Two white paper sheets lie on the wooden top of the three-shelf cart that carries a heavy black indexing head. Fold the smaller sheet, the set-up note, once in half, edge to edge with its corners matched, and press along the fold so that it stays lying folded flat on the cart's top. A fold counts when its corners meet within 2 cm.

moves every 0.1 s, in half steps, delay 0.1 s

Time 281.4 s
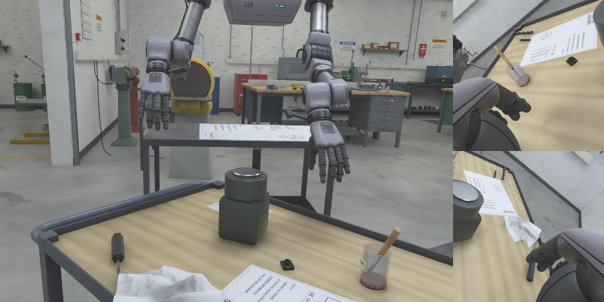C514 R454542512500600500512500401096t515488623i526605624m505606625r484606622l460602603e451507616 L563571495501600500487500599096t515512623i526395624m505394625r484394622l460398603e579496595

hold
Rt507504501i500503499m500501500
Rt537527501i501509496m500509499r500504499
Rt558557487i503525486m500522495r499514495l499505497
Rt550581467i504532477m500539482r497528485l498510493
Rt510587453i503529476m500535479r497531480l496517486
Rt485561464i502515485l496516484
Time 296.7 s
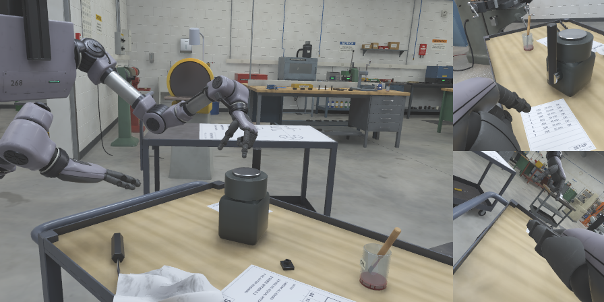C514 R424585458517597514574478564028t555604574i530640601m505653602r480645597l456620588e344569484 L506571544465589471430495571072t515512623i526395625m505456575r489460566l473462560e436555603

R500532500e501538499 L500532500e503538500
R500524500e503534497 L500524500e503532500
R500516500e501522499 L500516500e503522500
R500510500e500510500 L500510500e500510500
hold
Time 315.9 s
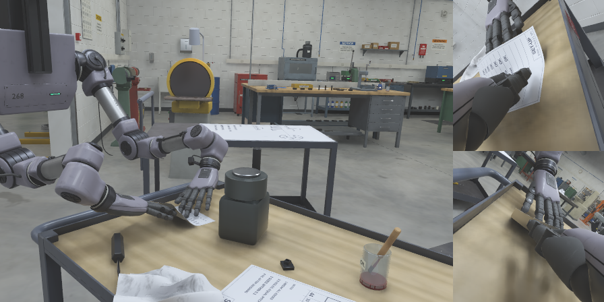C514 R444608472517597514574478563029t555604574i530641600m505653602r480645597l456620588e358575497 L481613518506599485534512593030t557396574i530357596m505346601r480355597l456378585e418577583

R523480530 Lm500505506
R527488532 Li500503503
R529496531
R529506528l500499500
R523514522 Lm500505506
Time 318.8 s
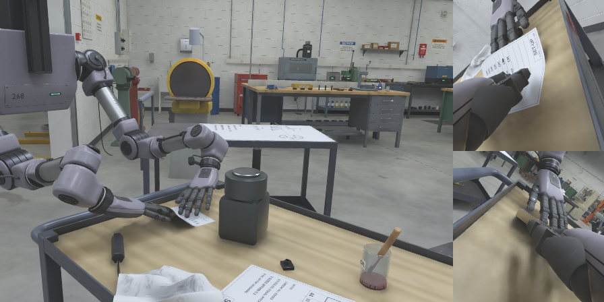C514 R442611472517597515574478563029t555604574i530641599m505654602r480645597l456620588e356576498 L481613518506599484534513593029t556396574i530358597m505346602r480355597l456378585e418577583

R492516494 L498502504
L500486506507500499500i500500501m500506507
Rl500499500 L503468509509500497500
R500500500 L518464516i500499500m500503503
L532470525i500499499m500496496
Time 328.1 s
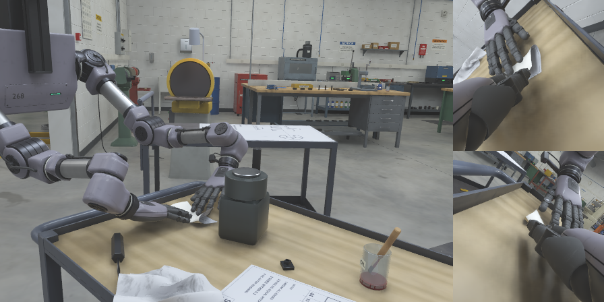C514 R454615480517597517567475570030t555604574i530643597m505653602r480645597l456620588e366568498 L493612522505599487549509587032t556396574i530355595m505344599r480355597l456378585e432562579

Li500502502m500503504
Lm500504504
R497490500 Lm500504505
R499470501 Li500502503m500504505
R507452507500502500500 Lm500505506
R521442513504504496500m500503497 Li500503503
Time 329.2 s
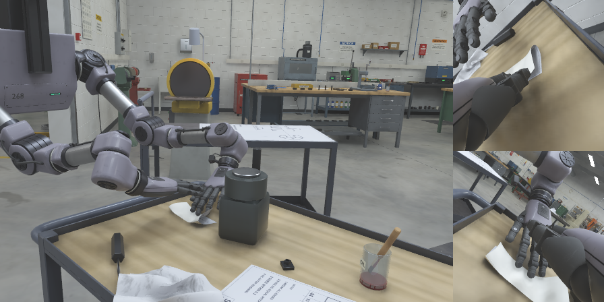C514 R464598487527593524569464562030t555604574i530643597m505653602r480645597l456620588e368566501 L492612521504599486549510586030t556396574i530357596m505346600r480355597l456378585e432562579

R522480515507506490500
R512488510504504493500l499504495 Lm500507507
R504496504 Lm500507507
Lm500507508
hold
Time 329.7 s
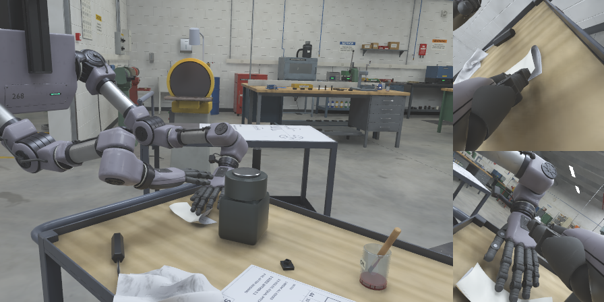C514 R469593490535589529569455557030t555604574i530643597m505653602r480645597l456619589e370565502 L492612521504599486549510586030t556396574i530357597m505346601r480355597l456378585e432562579

Li500502503
hold
Rt501500500i500498503
Rt502493505i498482517m500484513r501495505l500499500 Lm500507508
Rt499481512i494451530m500440524r504463522l503487509 Li500502502m500508508
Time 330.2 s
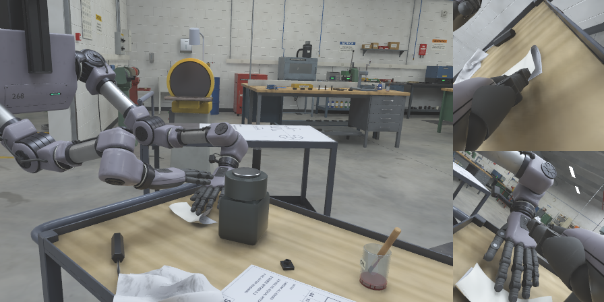C514 R469593490535589529569455557029t556604575i530642599m505653603r480645597l456620589e370565502 L492612521504599486549510586030t556396574i530357598m505346601r480355597l456378585e432562579

Rt489467513i492421526m500403498r508416512l511448513 Li500502501
Rt476457506i492423509m500413463r508405470l516424486
Rt469458497i495452498m500453450r505437448l512438463
Rt478474495r501480458l505472460
Rt488486496i500495498
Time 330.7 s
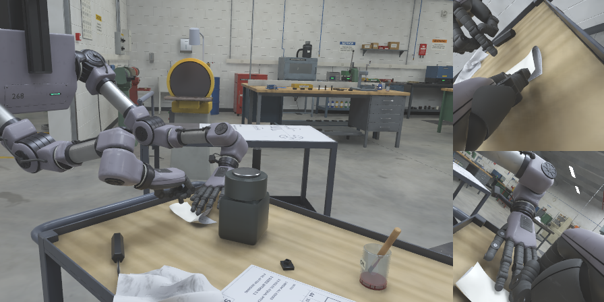C514 R469593490535589529569455557000t531553587i520547624m505544580r489540575l473539573e370565502 L492612521504599486549511586030t556396574i530358597m505346601r480355597l456378585e432562579

Rt492497494i500502501r500500496l500499493
R500506503t497498497l500500497
R498518504t498499498
R500528506503498500500 Li500501501m500508509
R500534506
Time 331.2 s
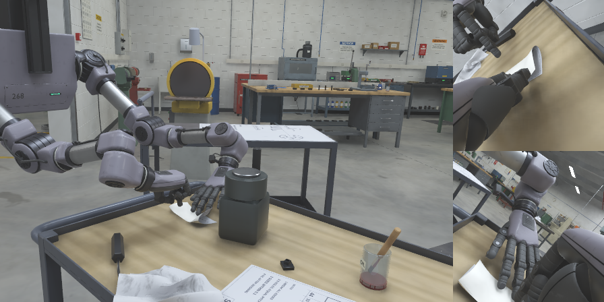C514 R469595491535589529568455557000t522545581i520547625m505543575r489540567l473538560e369565502 L492612521504599486550510586030t556396574i530358597m505346601r480355597l456378585e432562579

R498530504501498499500
R497526506501498499500 Li500500501
R497524503
R499520501 Lm500509509
R500516500
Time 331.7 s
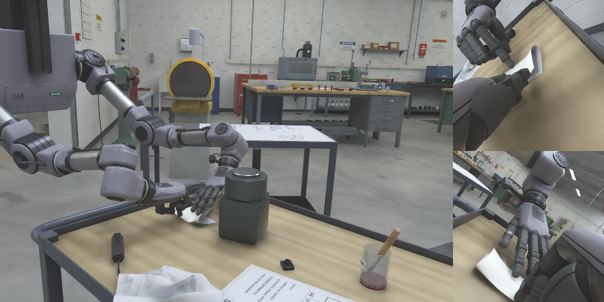C514 R469603492535589531567453557000t521545580i520547625m505543575r489540567l473538560e369565501 L492612522504599486549511586030t556396574i530357597m505346602r480355597l456378585e432562579

R500514500
R497516500
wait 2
Ri500501500
hold
Ri500499500
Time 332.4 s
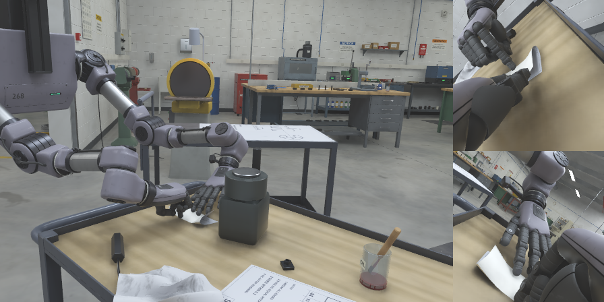C514 R470603492535588531567453557000t521545580i520547624m505543575r489540567l473538560e369565500 L493612521504599485549511586030t556396574i530357598m505347602r480355597l456378585e432562579

R496516501i500499500 Li500500499m500509508
hold
R493520501
R489526500i500501500
R489528500500498503500
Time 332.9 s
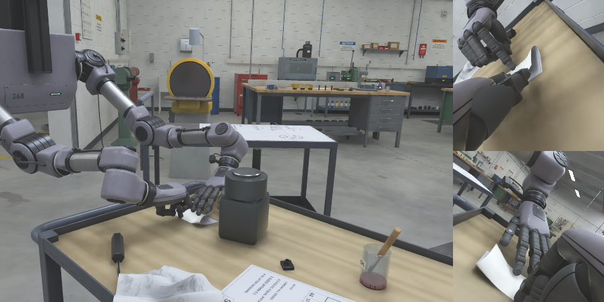C514 R470603491535588531567453557000t521545580i520547625m505543575r489540567l473538560e369565500 L493612521504599486549511586029t556396574i530357597m505347601r480355597l456378585e432562579

Lm500508509
R498502504500500500500i500501500 L497502503500500500500
hold
R497502503500500500500
Ri500502501
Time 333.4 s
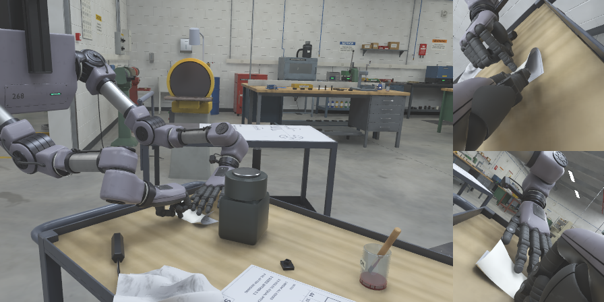C514 R470604491536588532567452557000t521544580i520547625m505543575r489540566l473538560e369565500 L493612521504599484550512586029t556396574i530357597m505349604r480355597l456378585e432562580

Lm500505505
Ri500501500
Lm500504504
R496494504501498501500i500499500 L498506504504500499500
R494484508i500497499 L500510506507500499500m500503504
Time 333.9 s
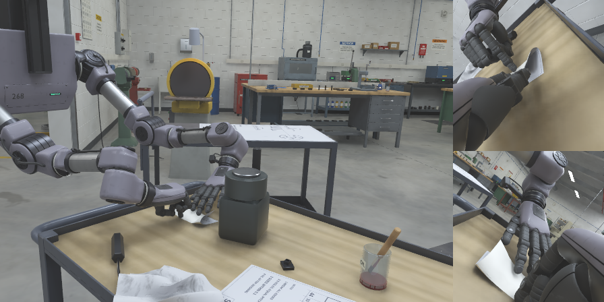C514 R470603491536588532567452557000t521544580i521549625m505543575r489540566l473538560e369565500 L492612521504599484550512586029t556396574i530357597m505349604r480355597l456378585e432562580

R490488512503494503500i500498500 L500510506m500504504
R484504515504490504500 Lm500505505
R485514511503492503500 Lm500506506
R491518505
R497516503 L498506504
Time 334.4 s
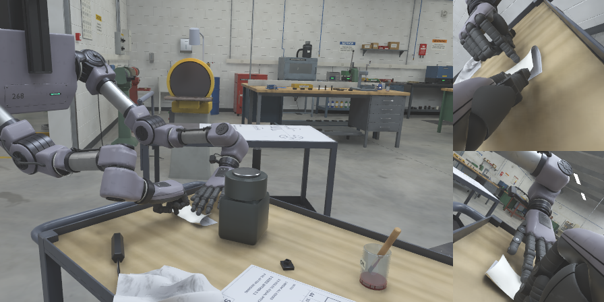C514 R467603494532588535565453560000t521544580i520546624m505543575r489540566l473538560e369566501 L493612521504599485550511586030t556396574i530357597m505346601r480355597l456378585e433562579

R499514499
R497516500i500502501 Lm500506507
hold
R496504504500500503500
R491486508500496503500 Lm500507507
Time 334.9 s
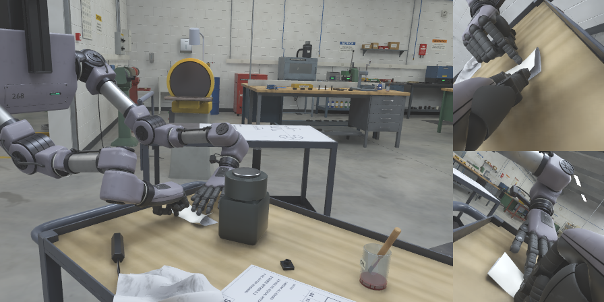C514 R467604494532588536564452560000t521544580i520547625m505543575r489540566l473538560e369565500 L493612522504599485550511586030t556396574i530357596m505346601r480355597l456378585e433562579

R490484515503492503500
R488500517504492504500
R491514514503494503500i500499500
R496516507
R499514501
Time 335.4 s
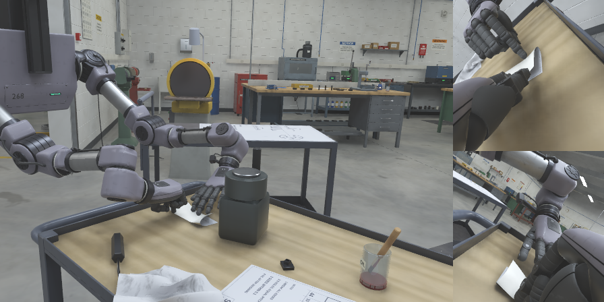C514 R464603498527588539562453562000t521544580i520548625m505543575r489540566l473538560e369566501 L493612522504599485550511586030t556396574i530357596m505346601r480355597l456378585e433562579

R497516500
R497516500
hold
Lm500507508
hold
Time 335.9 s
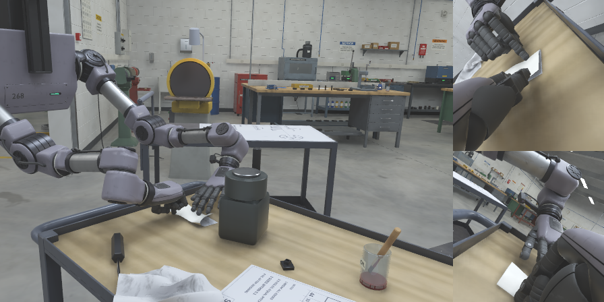C514 R465604498528587540562452563000t521544580i520548625m505543575r489540566l473538560e369565501 L493612522504599485550511586030t556396574i530357596m505346602r480355597l456378585e433562579

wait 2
Lm500507507
Ri500498499
hold
R494520503
R493522501i500499500
R492526500
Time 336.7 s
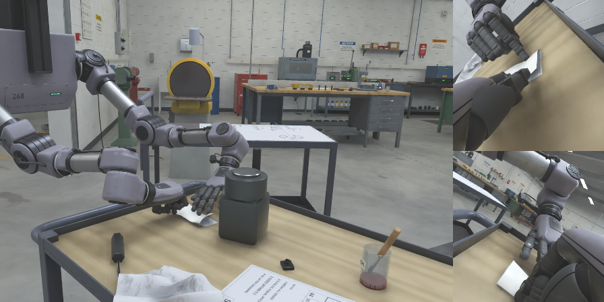C514 R465604498528587540561452563000t521544580i520548625m505543575r489540566l473538560e369565501 L493612521504599485550511586030t556396574i530357596m505347602r480355597l456378585e433562579

R492528500
R493530501i500495498
R491530503
L494508505
Ri499494498 Lm500506506
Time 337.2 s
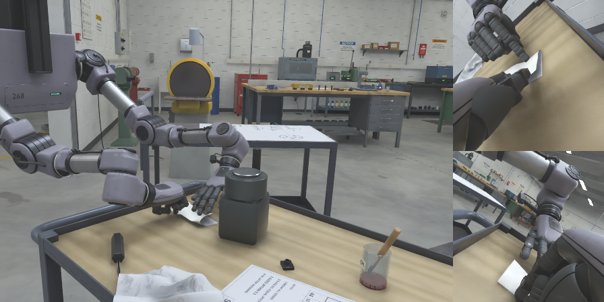C514 R465604497528587541561451562000t521545580i521552626m505543575r489540566l473538560e369565500 L493612521504599485549511586029t556396574i530357596m505347602r480355597l456378585e433561579

hold
Ri499493498
R491530503498500504500 L494508505506500497500
Ri499490496
R489530502i499489496 Li500500501
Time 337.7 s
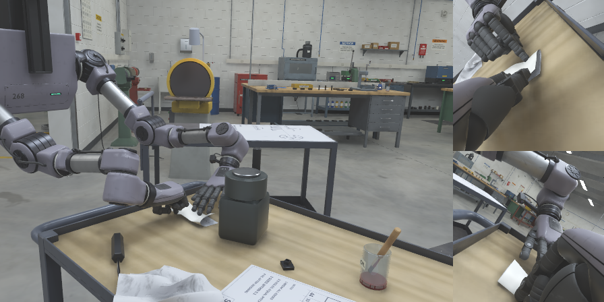C514 R465604497528587541561451563000t521545580i521551626m505543575r489540566l473538560e369564500 L493612521504599485549511586030t556396574i530357596m505347602r480355597l456378585e432562579

R489526505496500504500
R484518504493500510500i499492497
R494502503500500500500 L494502503500500500500
Lm500506507
hold
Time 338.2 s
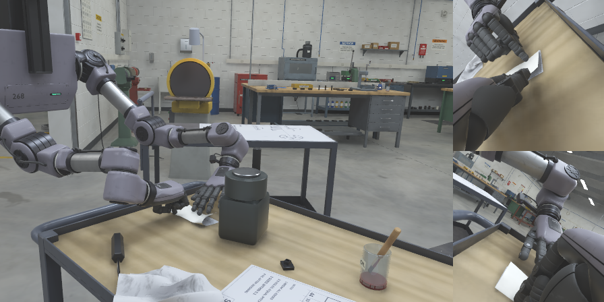C514 R465603498528587541561451563000t521544580i520544623m505543575r489540566l473538560e370564500 L493612521504599484549512586029t556396574i530357597m505348603r480355597l456378585e432562580

Ri500495497 Lm500504505
Ri500495498 Lm500504504
R496500501497500503500i500497499 L499506501
R493488504488498511500i500496498 L499508501504500499500m500504503
R491484508487496515500i500499499 L500510503m500503503
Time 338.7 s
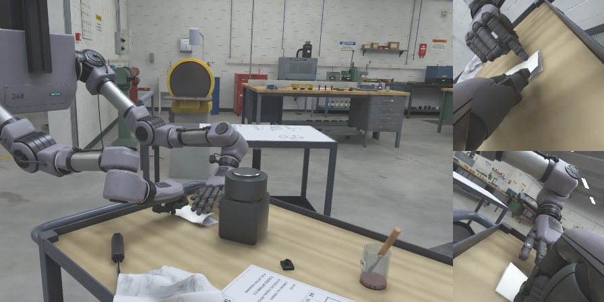C514 R464603498526588539562454564000t521544580i520543623m505543575r489540566l473538560e370564500 L493612521504599484550512586029t556396574i530357597m505348603r480355597l456378585e432562580

R494494514494494511500i500503501 L500510503
R491510514500492506500i500504502
R494516508
R499516501i500502501
R500514500 Lm500505506
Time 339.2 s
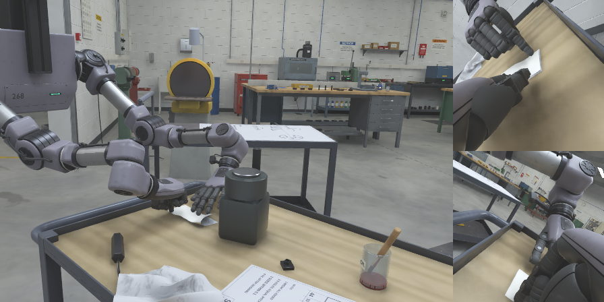C514 R463603501518591536561461568000t521544580i520546624m505543575r489540566l473538560e372563503 L493612521504599484550512586030t556396574i530356597m505346601r480355597l456378585e433562579

R497516500 L497506503506500497500
L497506503
R496508501499500501500 Li500501501m500506506
R493492504500498503500i500502501
R491484508500496503500
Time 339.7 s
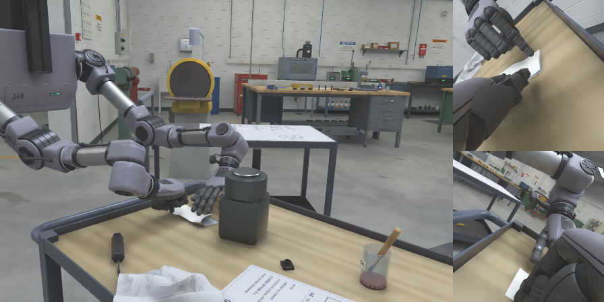C514 R463603500518592536561461569000t521544580i520547625m505543575r489540566l473538560e372563503 L493612521504599485550511586030t556396574i530356597m505346601r480355597l456378585e432562579

R491492511503494503500 Lm500506507
R493508512503494503500i500499500 Li500502501
R494516505
R497516503 Lm500507507
R499514501
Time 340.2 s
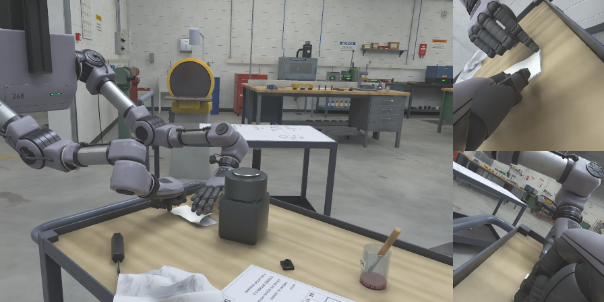C514 R461604503514591538559461571000t521544580i520547624m505543575r489540566l473538560e372562503 L493612521504599485550511586030t556396574i530358597m505346601r480355597l456378585e432562579

R497516500 Li500501502
hold
R496516501
Li500500501
hold
Lm500507507
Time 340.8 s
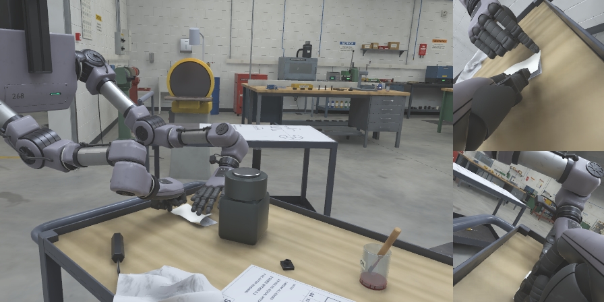C514 R461604502515591538559461571000t521544580i520547624m505543575r489540566l473538560e372562503 L493612521504599485550511586030t556396574i530357597m505346601r480355597l456378585e432562579

Li500501500
R496508501 Li500500499
R496492501 Li500501500m500507508
R502476496499504499500
R510472482496510496500
